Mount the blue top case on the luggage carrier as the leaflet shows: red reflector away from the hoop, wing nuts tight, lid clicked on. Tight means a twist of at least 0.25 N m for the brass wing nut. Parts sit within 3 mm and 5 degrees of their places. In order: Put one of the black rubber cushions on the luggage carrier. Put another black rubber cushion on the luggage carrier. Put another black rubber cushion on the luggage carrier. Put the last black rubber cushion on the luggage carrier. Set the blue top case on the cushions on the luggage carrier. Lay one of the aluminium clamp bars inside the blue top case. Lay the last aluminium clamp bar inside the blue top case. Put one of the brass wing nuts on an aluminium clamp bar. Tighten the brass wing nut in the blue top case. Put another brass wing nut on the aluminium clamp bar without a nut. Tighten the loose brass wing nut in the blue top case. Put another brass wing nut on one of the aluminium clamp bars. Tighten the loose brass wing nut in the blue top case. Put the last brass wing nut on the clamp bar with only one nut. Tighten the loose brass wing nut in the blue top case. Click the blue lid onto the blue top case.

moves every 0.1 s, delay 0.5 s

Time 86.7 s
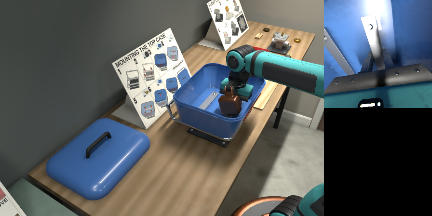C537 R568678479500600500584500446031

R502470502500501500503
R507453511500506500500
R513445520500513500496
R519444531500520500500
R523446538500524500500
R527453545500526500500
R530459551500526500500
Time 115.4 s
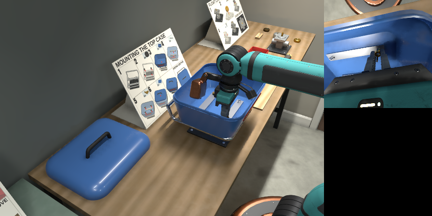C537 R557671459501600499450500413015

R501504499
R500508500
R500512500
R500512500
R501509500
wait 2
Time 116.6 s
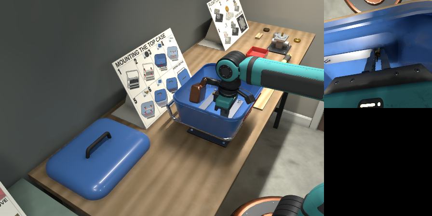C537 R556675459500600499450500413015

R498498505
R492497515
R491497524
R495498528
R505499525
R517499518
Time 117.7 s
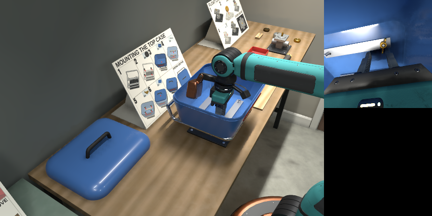C537 R555675468500600499450499413041

R498499474
R485499481
R476499490
R471499502
R472499513
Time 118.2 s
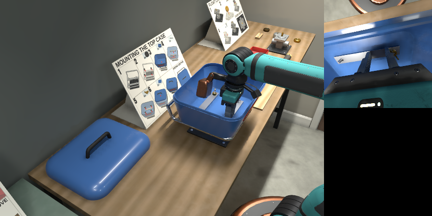C537 R565675466500600500450500413040

R479500521
R489499526
R503499524
R516499518
R525499509
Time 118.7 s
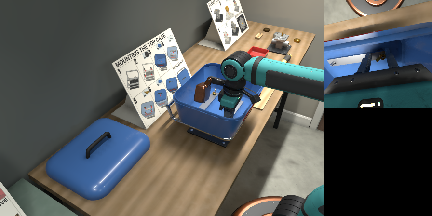C537 R559675460501600500450501413040

R531499498
R529499487
R524499477
R512499474
R498499474
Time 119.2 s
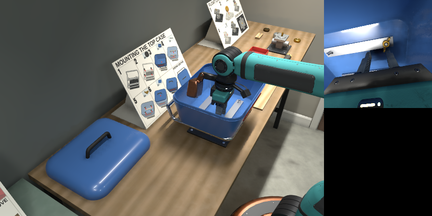C537 R556675469500600499450500413040

R485500481
R475499490
R471499501
R472499513
R479500521
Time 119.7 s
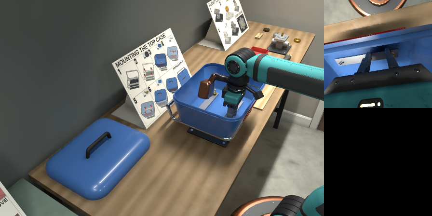C537 R565675464500600500450500413040

R490499526
R503499524
R516499518
R525499509
R531499498
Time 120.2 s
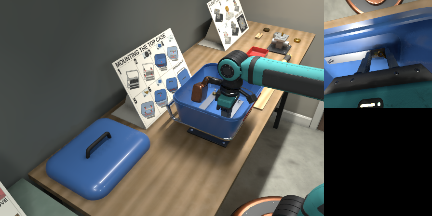C537 R557675461501600500451500413040

R529499487
R524499478
R512499474
R499499474
R485500481
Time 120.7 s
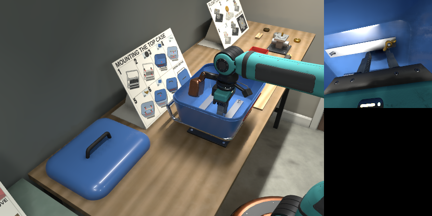C537 R557675469500600499450500413041

R476499490
R471499501
R472499513
R479500521
R489500526
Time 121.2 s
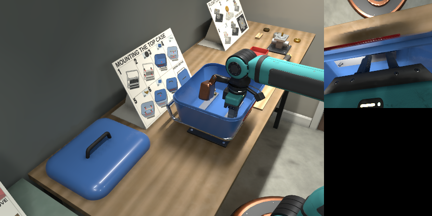C537 R565675463500600500450500413039

R503499524
R516499518
R526499509
R531499498
R529499487
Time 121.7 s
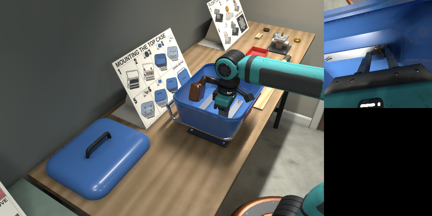C537 R555675463501600500451500413040

R523499478
R512499474
R498499474
R485500480
R474500487
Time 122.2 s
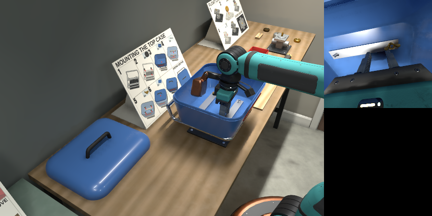C537 R561675469500600500450500413040

R473500493
R480500497
hold
hold
hold
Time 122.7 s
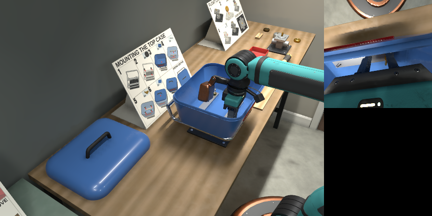C537 R564675461500600500450500413039

hold
hold
hold
R501499500
hold
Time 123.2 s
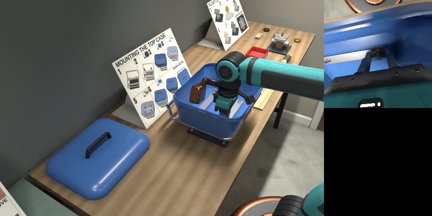C537 R556675459501600500450500413040

R501499501
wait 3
R501499499500500500466
hold
hold
R501499500
R501499500500503501500
R501499500500517500500
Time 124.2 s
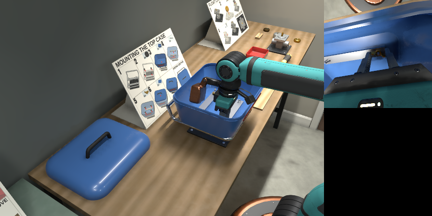C537 R556675460500600500450500413039

R501499500500535500500
R501499500500549500500
R501499500500555500500
R501499500500556500500
R501499500500557500500
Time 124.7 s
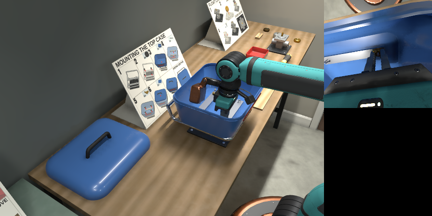C537 R556675459500600500449500414015

R501499500501557500500
R501499500501558500500
R501499500500557500500
R501499500500555500500
R501499500500540500500
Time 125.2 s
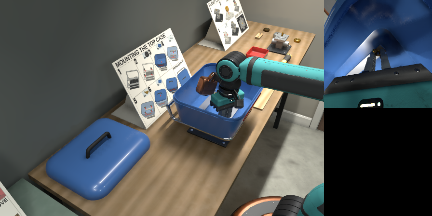C537 R556675459500600499407500462015

R501499500500524499500
hold
hold
hold
hold
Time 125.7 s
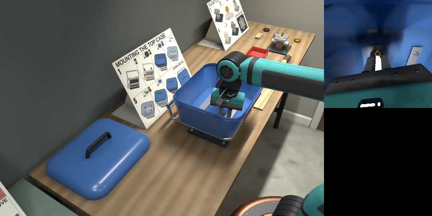C537 R556675459500600500407500537015

R501499500500502500514
hold
hold
hold
hold
hold
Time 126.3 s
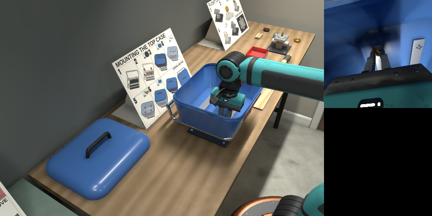C537 R556675459500600500413500549018

R501486500
R503473503500499500500
R510460515500497500500
R518456529500494500500
R526460543500491500500
R531466551500488500500
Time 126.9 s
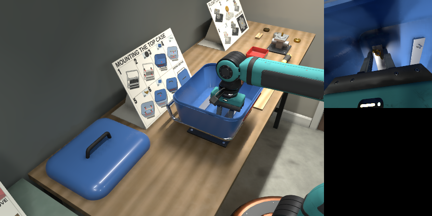C537 R557675460500600500413501550030

R534472555500487500500
R535477558501486500500
R537479559501486500500
R537481560501485499500
R538482560501485499500
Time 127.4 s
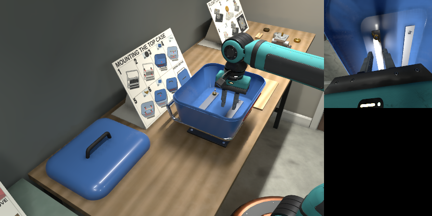C537 R562661468500600499410500544030

R537483561501485499500
R538483561501486500500
R538484561500486500500
R538485560500486499500
R537489560500486499500
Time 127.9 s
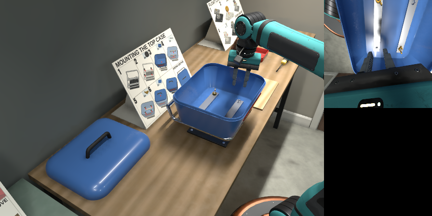C537 R575652491499600499404500526030

R535504557501485499500
R532521552501485499500
R528539545501485499500
R525551538501486500500
R522558533501486500500
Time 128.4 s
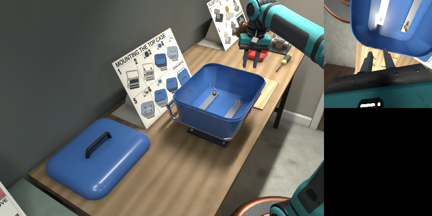C537 R590645518499600499400500505030

R520561530501486500500
R518563527500486499500
R516561525500486500500
R512553519500490500500
R508542511501493500500
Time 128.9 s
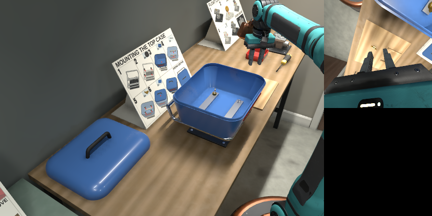C537 R600656535500600499401500487030

R504525504
R502512500
hold
hold
hold
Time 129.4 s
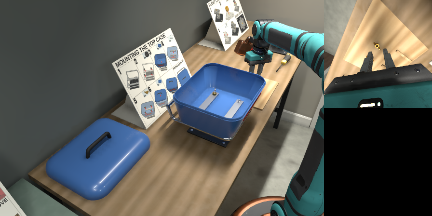C537 R607680545500600499405499470030

R500499499
hold
hold
hold
R499498498
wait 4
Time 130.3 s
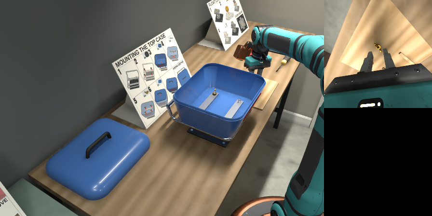C537 R607685546500600500405500468030

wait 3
R501507499
R501515499
R501525499
R501529499
R501526499
R501521499
R500512499
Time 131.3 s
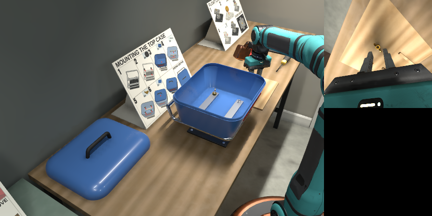C537 R607685546500600500405500468030

hold
hold
hold
hold
R501498499500500500478
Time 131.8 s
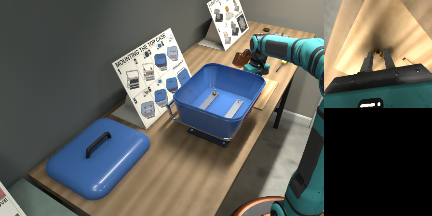C537 R607696546500600500405500468030

hold
hold
hold
hold
hold
R499485496500499500500
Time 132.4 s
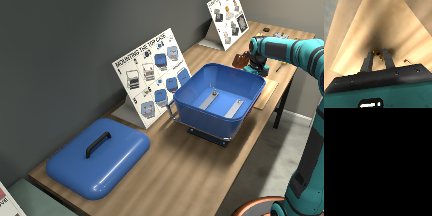C537 R607697546500600500405500468028

R497471493500497500500
R492452485500492500500
R488442478500485500500
R484436471500480500500
R482434467500478500500
R481435465500478501500
R481435464500477501500
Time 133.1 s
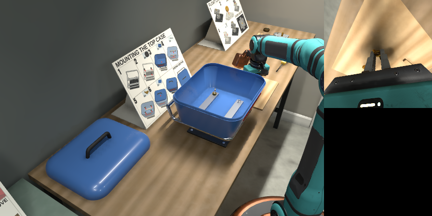C537 R607694545500600500405500467015

R480436463499477501500
R479438461499477500500
R477442457499477500500
R475450453500477500500
R472473448500477500500
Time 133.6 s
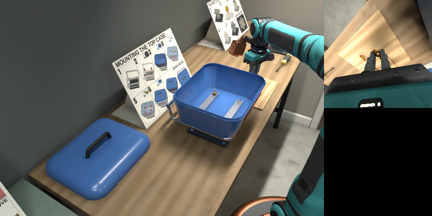C537 R600668534500600500418501443015

R470500445499477500500
R469525445499477500500
R471540448499477501500
R475551454500479501500
R480557462500481501500
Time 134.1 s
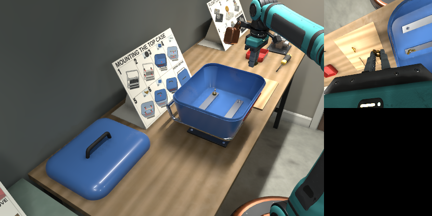C537 R593647520500600500437500422015

R487554474500487501500
R493545486
R498529494
hold
hold
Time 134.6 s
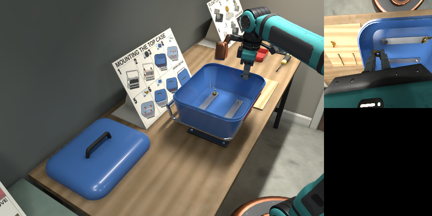C537 R581654499501600500464501407015

hold
hold
hold
hold
R501500500
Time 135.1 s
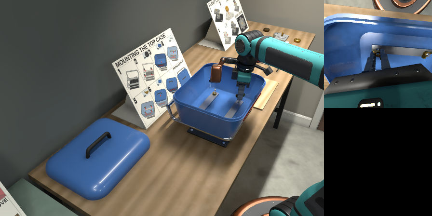C537 R578671493500600500475500403015

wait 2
R501504500
R501508500
R501512500
R501512500
R501508500
hold
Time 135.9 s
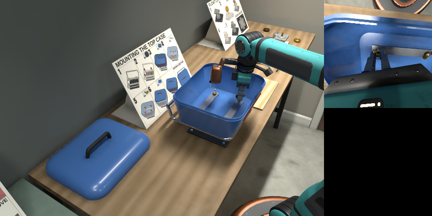C537 R578671493500600500475500403015

hold
R501502500500511500500
R501502500500521500525
R501502500500522500500
hold
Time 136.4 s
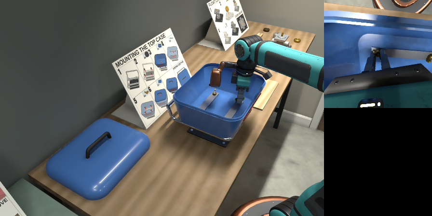C537 R578675493500600500475500403015

hold
R502499498
R507498490
R512497480
R511496472
R504497471
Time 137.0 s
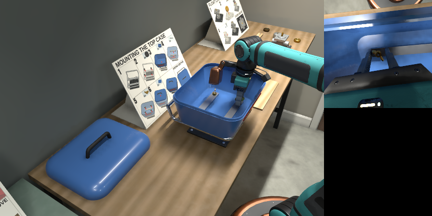C537 R578676493500600500457500410040

R491498476
R481499484
R473499494
R471499505
R474499516
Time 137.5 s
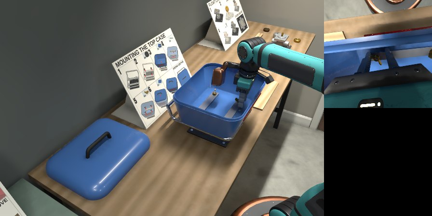C537 R581675488500600500456500410040

R482499523
R495500526
R508499523
R520499515
R528499505
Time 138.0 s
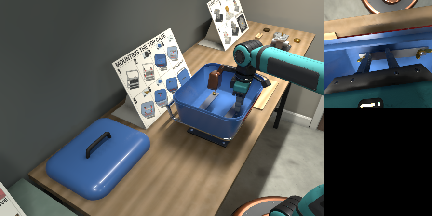C537 R574675483501600500456500410040

R531499493
R528499483
R519499476
R507499474
R492499477
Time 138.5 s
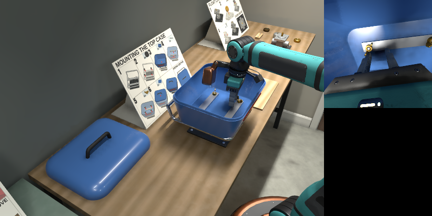C537 R572675492500600499456500410040

R481499483
R473499494
R470499505
R475500516
R482500523
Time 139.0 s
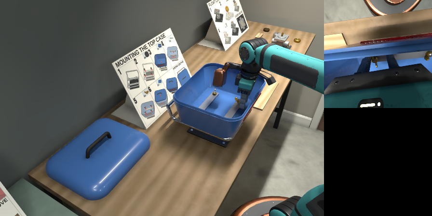C537 R581675487500600500456500410040

R495500525
R508499523
R520499515
R528499505
R531499493
